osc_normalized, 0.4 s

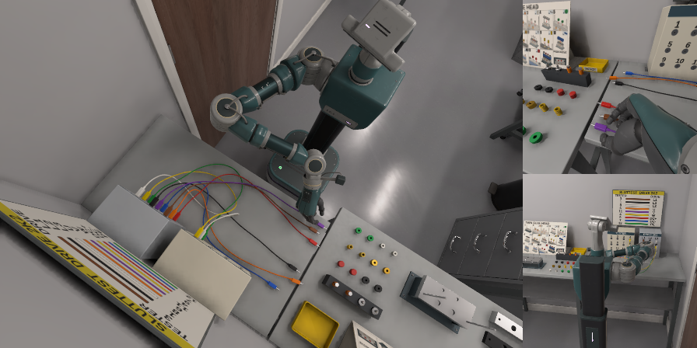R 443 149 42, 1 59 -80, 100 -3 -1, 10, tips 15 29 124, 15 64 125, 6 43 74, -10 40 66, -22 39 59. Base. Camera 704 -1 1003, -28 -11 -95, -55 84 6

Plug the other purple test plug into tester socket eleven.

[0.049, 0.102, -0.115, 0.002, 0.002, -0.013, 0.80, 0.000, 0.000, 0.000, 0.000, 0.000, 0.000, 0.000, 0.000, 0.000, 0.000, 0.000, 0.000, 0.000, 0.000, 0.000, 0.000, 0.000, 0.000]
